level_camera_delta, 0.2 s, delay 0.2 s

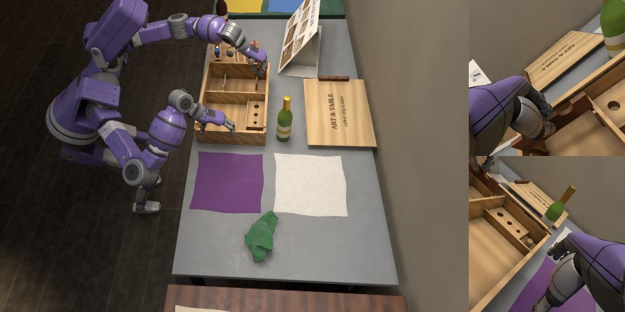R -114 1052 836, 0 100 0, 99 0 10, 96, tips 15 -12 123, 21 106 124, 4 106 125, -13 107 122. L 58 1071 1174, 4 100 3, -99 4 13, 3, tips 15 -37 124, 23 -55 125, 6 -55 125, -10 -43 55. Base. Camera 1202, -4 83 56, 100 4 0

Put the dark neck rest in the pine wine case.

R500500500 L500508501500500500497t502479492i499509497m499509496r500500500
